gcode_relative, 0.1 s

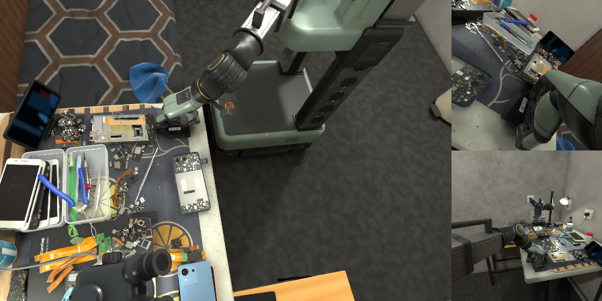R 499 416 -2, 2 0 -100, 100 0 2, 35, tips 15 13 112, 16 81 113, 6 44 66, -10 42 58. Camera 540 828 725, -20 -40 -90, -97 17 14

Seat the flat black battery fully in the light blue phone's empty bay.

G91 G1 X0.0 Y2.0 Z7.7 A0.0 B0.0 C0.0 S20.2
M100 (middle) 0.0 0.0 -1.7
